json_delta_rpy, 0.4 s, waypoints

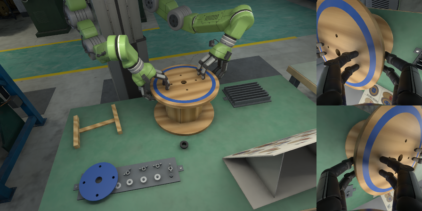R 448 -11 189, 4 48 -88, 8 87 48, 56, tips 19 -39 147, 18 32 146, -18 32 146, -18 -37 147. L 468 221 188, -4 -48 -88, 8 87 -48, 56, tips 18 39 146, 18 -33 146, -18 -33 146, -18 36 146. Base. Camera 1003 -226 660, -68 25 -68, 42 90 -9

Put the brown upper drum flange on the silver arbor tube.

{"right": {"position": {"x": -0.2, "y": 1.6, "z": -6.3}, "rotation": {"roll": -0.5, "pitch": -0.1, "yaw": 0.2}, "grip": 0.32, "thumb": {"thumb_x": -0.1, "thumb_y": 7.1, "thumb_z": -1.1}, "index": {"index_x": 1.0, "index_y": -2.0, "index_z": -1.0}, "middle": {"middle_x": 1.0, "middle_y": -1.0, "middle_z": 0.0}, "ring": {"ring_x": 0.0, "ring_y": 7.5, "ring_z": -1.1}}, "left": {"position": {"x": -0.2, "y": -1.8, "z": -6.1}, "rotation": {"roll": 0.8, "pitch": -0.1, "yaw": 0.3}, "grip": 0.33, "thumb": {"thumb_x": 0.0, "thumb_y": -7.9, "thumb_z": -1.0}, "index": {"index_x": 0.0, "index_y": 2.9, "index_z": 0.0}, "middle": {"middle_x": 0.0, "middle_y": 3.0, "middle_z": 0.0}, "ring": {"ring_x": 0.0, "ring_y": -7.9, "ring_z": -1.7}}, "base": {"forward": 0.1, "left": 0.1, "turn_left": 0.0}}
